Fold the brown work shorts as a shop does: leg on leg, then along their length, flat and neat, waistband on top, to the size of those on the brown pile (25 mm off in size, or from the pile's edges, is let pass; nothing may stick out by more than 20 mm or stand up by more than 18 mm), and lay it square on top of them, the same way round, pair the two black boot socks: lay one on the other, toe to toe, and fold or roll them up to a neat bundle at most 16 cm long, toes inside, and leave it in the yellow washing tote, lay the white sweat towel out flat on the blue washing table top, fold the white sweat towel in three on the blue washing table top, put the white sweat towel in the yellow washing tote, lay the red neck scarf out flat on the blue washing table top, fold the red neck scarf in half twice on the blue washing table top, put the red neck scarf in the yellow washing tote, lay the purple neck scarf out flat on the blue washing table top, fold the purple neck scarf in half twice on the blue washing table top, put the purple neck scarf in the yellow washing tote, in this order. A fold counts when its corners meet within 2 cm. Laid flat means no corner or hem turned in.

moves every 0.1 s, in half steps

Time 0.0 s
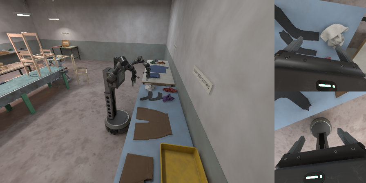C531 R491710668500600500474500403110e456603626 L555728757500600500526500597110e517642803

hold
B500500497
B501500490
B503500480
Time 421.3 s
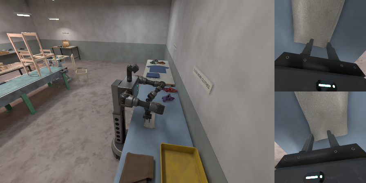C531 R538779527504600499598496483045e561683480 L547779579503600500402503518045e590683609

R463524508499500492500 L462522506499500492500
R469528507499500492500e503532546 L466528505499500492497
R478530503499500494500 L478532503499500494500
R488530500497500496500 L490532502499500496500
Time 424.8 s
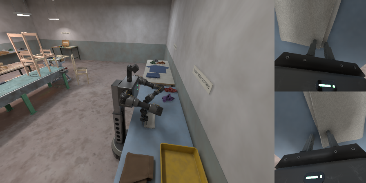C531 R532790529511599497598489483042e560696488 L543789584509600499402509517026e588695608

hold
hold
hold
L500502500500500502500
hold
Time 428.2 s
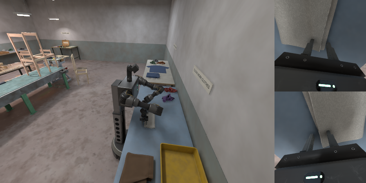C531 R532790529511599497598489483042e560696488 L541790582510599498402511517042e586697603

hold
hold
L496504501
L492504501
hold
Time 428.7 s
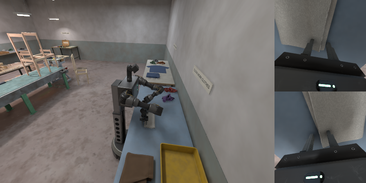C531 R532790529511599497598489483042e560696488 L540790582511599498402511517043e585697603

hold
hold
L498504498
hold
R500504500
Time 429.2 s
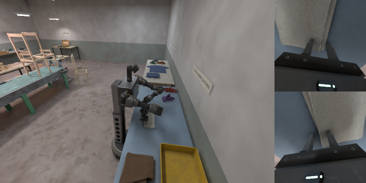C531 R532790529511599497598489483042e560696488 L540790582511599498402511516043e585698602

hold
L500504500
hold
hold
hold
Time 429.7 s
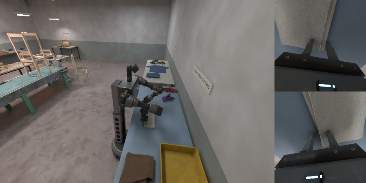C531 R532790529511599497598489483042e560696488 L540791582511599498402511517042e585698603

R502504500502500500493 L500502500500500500494
R504504499502500498500 L502502500500500498500
R506502499501500496491 L506502497499500496488
R506502499499500494500 L508502499499500496500
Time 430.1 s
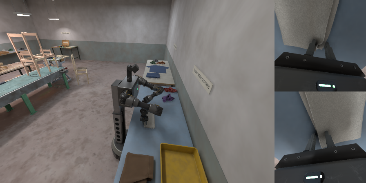C531 R533790528513599498598487483030e560696488 L540790582513599498402513517031e585698601

R506504499499500494494 L508504499499500494493
R508504499499500494500 L508504499499500494500
R508502499499500494494 L508502499499500492492
R510502498499500492500 L510502498499500492500
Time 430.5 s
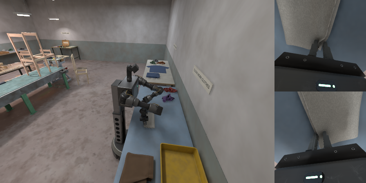C531 R534790528518598497597482483019e561696490 L542790582518598497403518517019e584698598

R508504499499500494493 L510504498499500494493
R508502499 L508502499
R504502499500500498496 L506502501502500498494
hold
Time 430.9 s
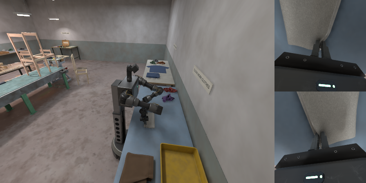C531 R535790528521598497596479483008e561696492 L543790582520598497403520516010e583698597

R502504498500500500497
L502504502500500500500
L502504502500500500495
L502504502500500500495
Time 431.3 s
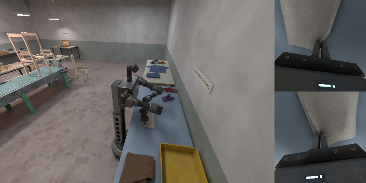C531 R535790528521598497596479483005e561696492 L543790582520598496404520516007e583698597

hold
R502504500498500500490 L502504502
hold
hold
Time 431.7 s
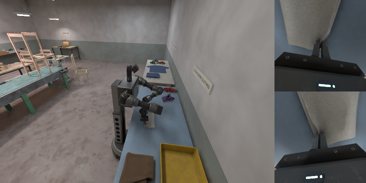C531 R535790528521598497596479483003e561696492 L543790582520598496404521517007e583698597

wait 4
L502500500500500500500
hold
hold
hold
L500500500
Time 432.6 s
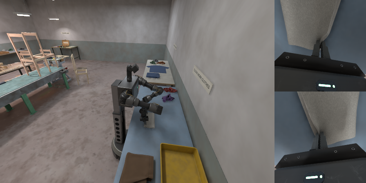C531 R535790528521598497596479483003e561696492 L543790581520598496404521517007e583697597

hold
hold
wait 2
L500500500
hold
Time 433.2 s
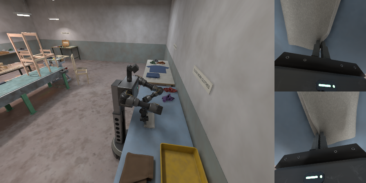C531 R535790528521598497596479483003e561696492 L543790581520598496404521517007e583697596

hold
hold
R498504498502500510510 L501506504504500510505e514486522
R494504499503500520519 L499508504507498519515e523476541
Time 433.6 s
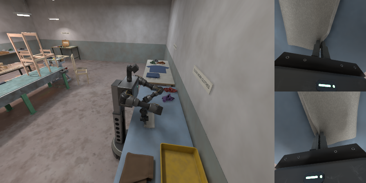C531 R535790528517599497597483483003e561696491 L542790582516599497403517517011e584696597

R490504500504500526500 L497506505506498523500e525478555
R490502502504500524525 L492502501504500524517
R488500502503500520500 L488500502503500520500
R488502502502500514512 L488500502502500514512
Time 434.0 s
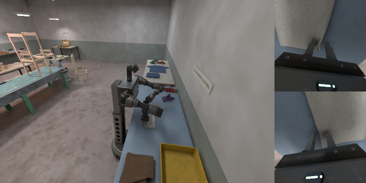C531 R532790528502600500599498483040e559694481 L541790582502600500401502516041e588693606

R486502502 L484502503
R486502502500500502509 L486502502501500504508
R484504503 L486504502
R488504502 L490504502
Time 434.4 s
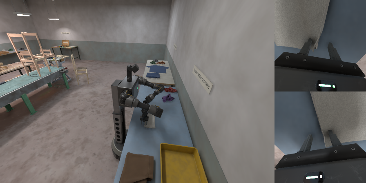C531 R530790529501600500599499483055e559695482 L538790582500600500401500517055e588694607

L492504501
L494502501
hold
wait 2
R496500501 L496500501
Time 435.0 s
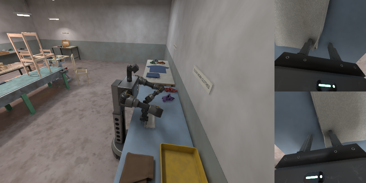C531 R529790529501600500599499483055e559695482 L538790583501600501401500517055e587694606

R496496501 L494496501
R496488499 L494490501
R496482499 L498482502
R502480500 L502478500500500500503
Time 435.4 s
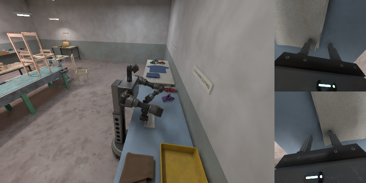C531 R529788529500600500599500483054e560694483 L537788583500600501401500517054e588692605

R506480501 L508480499500500500500
R508484499 L508486497
R506490499 L506490499
L504496499
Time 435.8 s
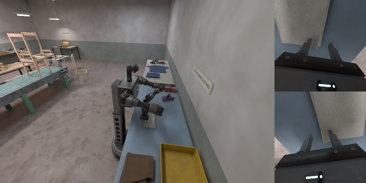C531 R530784529500600500599500483054e560690482 L538784583500600501401500517057e588689606

R502500500
hold
R500500500
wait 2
R502500500 L502500500
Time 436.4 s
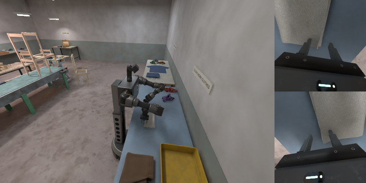C531 R530784529500600500599500483054e560690482 L539784583500600501401500517057e589689606

R506500499 L506500499
R510500498 L510500496
R514500498 L514500496
R518500497 L517500495
